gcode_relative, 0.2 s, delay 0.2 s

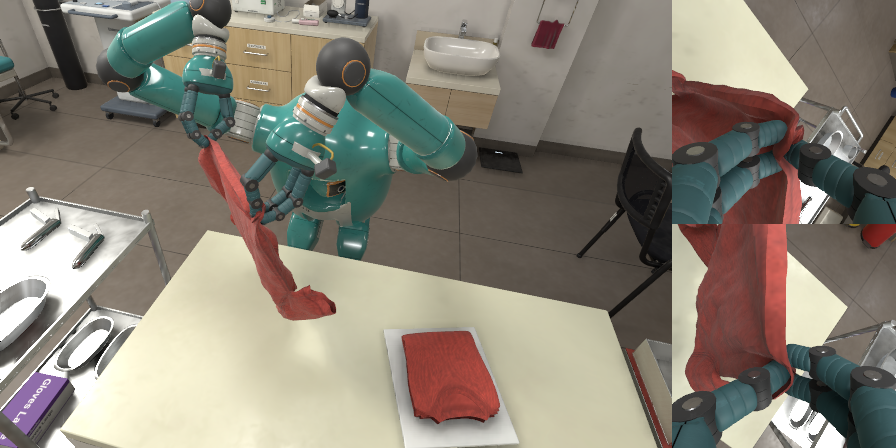R 449 -143 1170, 53 9 -84, 62 -72 31, 0, tips 0 -5 142, 12 6 145, -12 6 144. L 619 29 1170, 39 -40 -83, 57 -59 56, 0, tips 0 6 143, 12 -6 145, -12 -5 144. Base. Camera 1054 225 1545, -75 -14 -64, -22 97 5

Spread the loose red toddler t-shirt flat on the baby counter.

G4 P0
